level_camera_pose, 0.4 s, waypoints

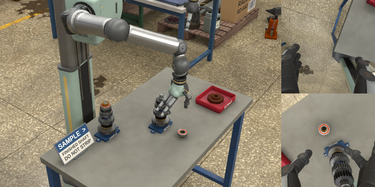R 175 1077 1476, 0 100 1, -87 0 -49, 77, tips 0 -48 145, 23 101 130, 0 47 147, -23 100 131. L 300 943 2132, 0 100 0, -43 0 -91, 126, tips 0 76 145, 23 -74 147, 0 -74 147, -23 -74 147. Base. Camera 2048, 0 56 83, 100 0 0
R544769619500600501413500451077t500500500i500500500m500500500r500500500 L575736783500600500457500409126t500500500i500500500m500500500r500500500 B500500500

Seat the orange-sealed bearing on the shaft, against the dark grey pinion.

R551792613500600501423501436078t500499500i500501498r500503497
